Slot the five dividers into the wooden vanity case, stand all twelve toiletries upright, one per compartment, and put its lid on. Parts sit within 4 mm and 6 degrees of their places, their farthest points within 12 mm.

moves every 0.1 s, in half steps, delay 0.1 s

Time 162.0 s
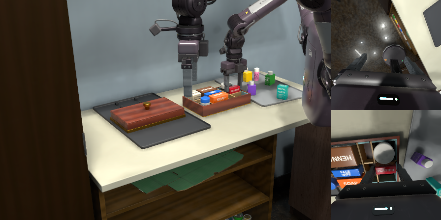C523 R569656676500600500585500553063e629542661 L515590503500600500516500599110e579522461

R509446508500496500500
R525450536502486501500
R545470566500476500500e511478481
R552488584500472500497e502486489
R555498591500470500500
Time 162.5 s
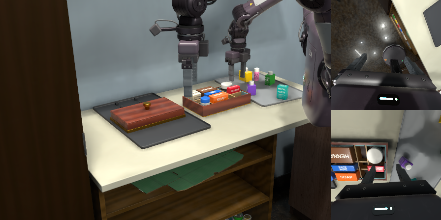C523 R577646689500600500575500566057e634536656 L515590502500600500516500599110e579522461

R555502591500470500497
R556502589500468500500
R556502589503468499497
R556502589503470499500
R557502588500470500497
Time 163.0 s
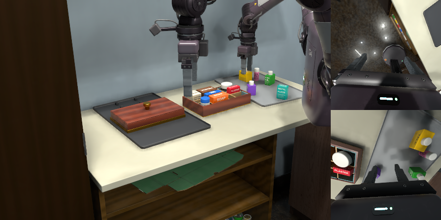C523 R590647713500600500555500584051e632537657 L515590503500600500516500599110e579522461

R556502589500468500500
R556502589502468501497
R554502585502470501500
R544500570502476501497
R535500551503482499500
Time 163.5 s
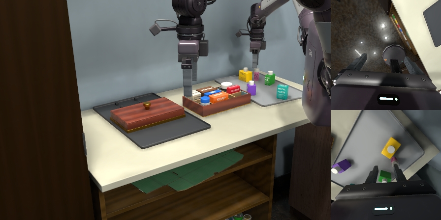C523 R606649739500600500527500596042e626548665 L515590503500600500516500599110e579522461

R520498526503490499497
hold
R502498497500500500497
hold
hold
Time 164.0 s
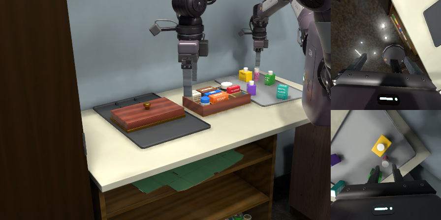C523 R608649743500600500522500598036e625551666 L515590503500600500516500599110e579522461

R498512499
R497524498
R498526496
R499524497500500500497
R502518497
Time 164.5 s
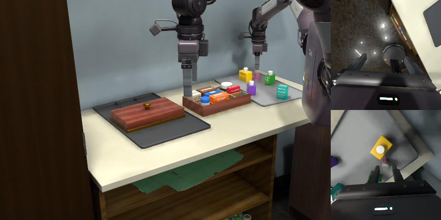C523 R608654743500600500522500597036e625553667 L515590503500600500516500599110e579522461

R502508497
R502502497
R502500497500500500497
hold
R502496497502500501497
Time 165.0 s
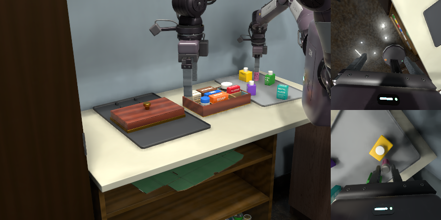C523 R608656743500600500522500598030e624555668 L515590503500600500516500599110e579522461

hold
R504496498500500500497
hold
R501498498500500500497
hold
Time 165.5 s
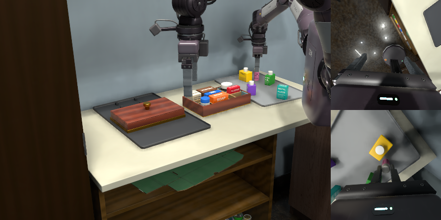C523 R608656743500600500522500598023e625555668 L515590503500600500516500599110e579522461

R502494497
R502470497
R502444497
R499420495
R495412485500498500500
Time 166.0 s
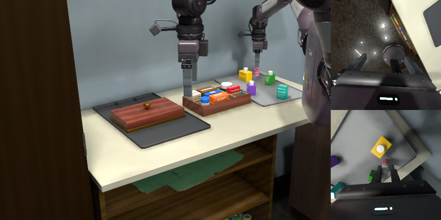C523 R608648743500600500522500597023e625551666 L515590503500600500516500599110e579522461

R477430461500488500500
R460460434500480500500
R448482418500476500500
R444494414500474500500
R444500411500474500500
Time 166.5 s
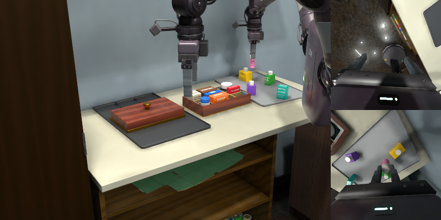C523 R598636728500600501507499600023e625536656 L515590503500600500516500599110e579522461

R444502411497474501500e506478478
R444502411497474501500e521492492
R444502411500474500500e526498499
R444502411500474500500e522506506
R444500411500474500500e520514514
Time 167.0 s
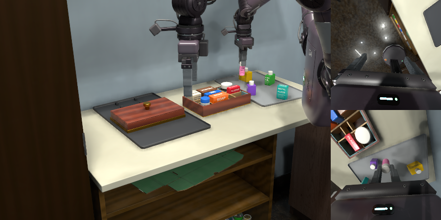C523 R580637701500600500479500598023e630530651 L515590503500600500516500599110e579522461

R444500411500472500500e513522522
R443500412500472500500e504526525
R443502412497474501500e485518517
R446502415497476501500
R455500427500480500500
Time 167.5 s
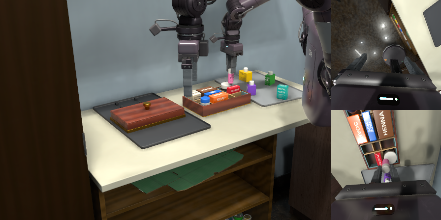C523 R565638680500600500457500590023e632535655 L515590503500600500516500599110e579522461

R466498443500484500500
R481498465499490502500
R491500483499494502500e492510509
Re495512509
hold
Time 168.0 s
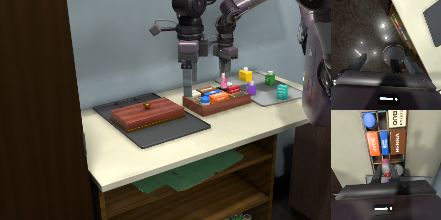C523 R558638669500600500446500584023e627534655 L515590503500600500516500599110e579522461

hold
R502496497
R502500497
R503520499
R503540499
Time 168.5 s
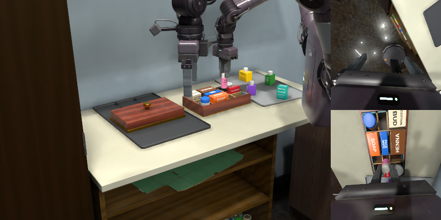C523 R558640669500600500447500585023e626536656 L515590503500600500516500599110e579522461

R501546498
R501546498
R501548498
R503546499
R504528498
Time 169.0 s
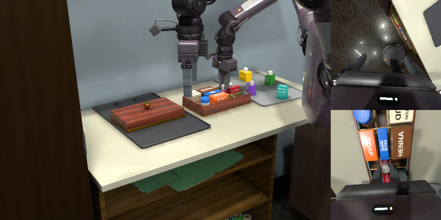C523 R558652669500600500447500585023e622541659 L515590503500600500516500599110e579522461

R502510497500500500505
R502502497
hold
hold
hold
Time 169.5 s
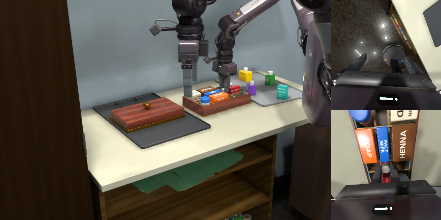C523 R558655669500600500447500585028e621543660 L515590503500600500516500599110e579522461

hold
hold
hold
R504472500502502501503
R509450505502504501500
R529452522500516500500
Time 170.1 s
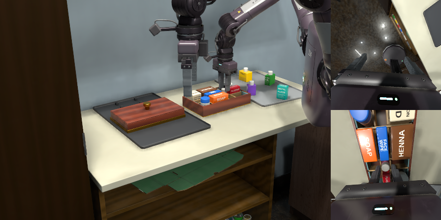C523 R558652670500600500448500585031e622542660 L514590503500600500516500599110e579522461

R549468538500528500500
R559484549500532500500
R562496553500534500500
R559502554500536500500
R560502552501534498500
